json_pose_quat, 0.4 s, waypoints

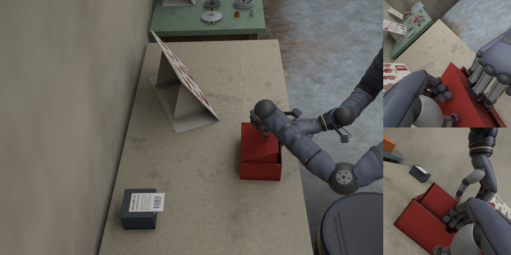R 466 9 87, 52 7 -85, 84 12 53, 45, tips 15 16 125, 21 78 126, 4 75 125, -12 78 122, -27 80 109. L 553 -7 142, 1 0 -100, 0 100 0, 29, tips 15 -24 125, 20 -69 125, 4 -68 125, -13 -69 121, -27 -71 109. Base. Camera 662 1127 1251, 10 -72 -69, -100 -7 -7
{"right": {"position": [0.466, 0.009, 0.087], "rotation": [0.180, 0.631, 0.726, 0.207], "gripper": 0.045, "thumb": [0.015, 0.016, 0.125], "index": [0.021, 0.078, 0.126], "middle": [0.004, 0.075, 0.125], "ring": [-0.012, 0.078, 0.122], "little": [-0.027, 0.080, 0.109]}, "left": {"position": [0.553, -0.007, 0.142], "rotation": [0.003, 0.000, 1.000, -0.001], "gripper": 0.029, "thumb": [0.015, -0.024, 0.125], "index": [0.020, -0.069, 0.125], "middle": [0.004, -0.068, 0.125], "ring": [-0.013, -0.069, 0.121], "little": [-0.027, -0.071, 0.109]}, "base": [0.000, 0.000, 0.000]}

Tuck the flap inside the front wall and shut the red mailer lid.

{"right": {"position": [0.438, 0.010, 0.096], "gripper": 0.048, "thumb": [0.015, 0.015, 0.125], "middle": [0.004, 0.082, 0.126], "little": [-0.027, 0.081, 0.109]}, "left": {"position": [0.544, -0.006, 0.119], "rotation": [0.000, 0.002, 1.000, 0.003], "thumb": [0.015, -0.025, 0.125], "index": [0.022, -0.069, 0.125], "middle": [0.004, -0.068, 0.124]}}
